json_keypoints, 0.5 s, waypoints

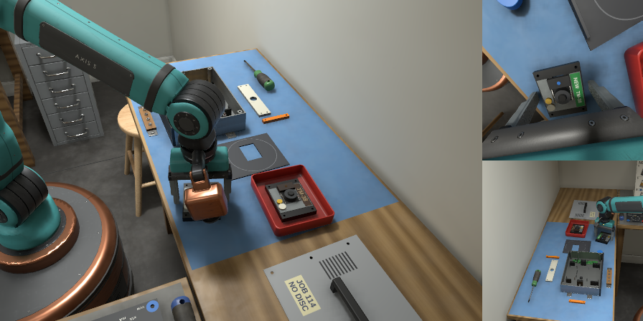R 434 -439 17, 0 0 -100, 89 -46 0, 95. Camera 195 -957 633, 40 62 -67, 85 -52 3
{"arm": {"points": [434.3, -439.3, 137.3, 382.6, -412.8, 17.6, 485.1, -465.3, 17.1]}}

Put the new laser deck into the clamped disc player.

{"arm": {"points": [434.3, -439.5, 135.2, 395.3, -419.5, 15.3, 472.8, -459.2, 15.1]}}
